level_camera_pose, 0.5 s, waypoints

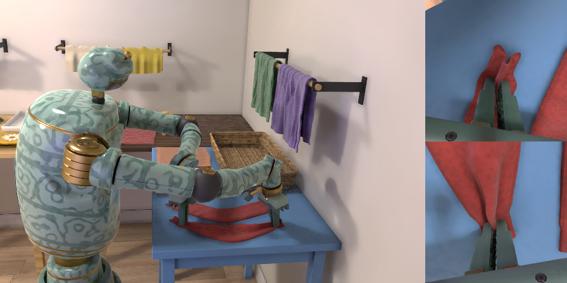R 239 699 1206, 19 98 11, -48 -1 88, 4. L -71 701 1197, 0 100 -1, 46 0 89, 6. Base. Camera 715, 1 33 94, 100 -4 0
R560675552519598511452499588004 L482675549500600499546500589006 B500500500

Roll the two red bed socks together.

R560672552522597513452499588001 L482672550500600500545500589000
